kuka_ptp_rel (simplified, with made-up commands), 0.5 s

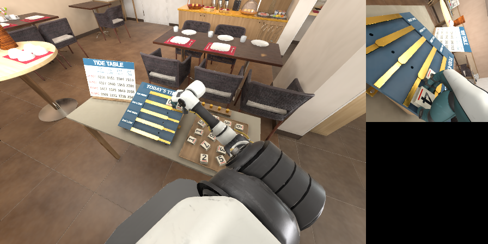R joints 10 37 109 33 -72 -25, 503 -410 132, 18 -35 -92, 88 48 -1, 35, tips 15 22 124, 24 72 125, 7 72 125, -10 43 56, -22 42 51. Torso joints 359. Base. Head -40 50. Camera 64 -54 674, 47 -41 -78, -64 -77 2

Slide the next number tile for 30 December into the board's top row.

PTP_REL {A1 7.31, A2 -5.24, A3 -6.66, A4 -0.26, A5 -3.72, A6 -3.86}
GRIP(19.7)
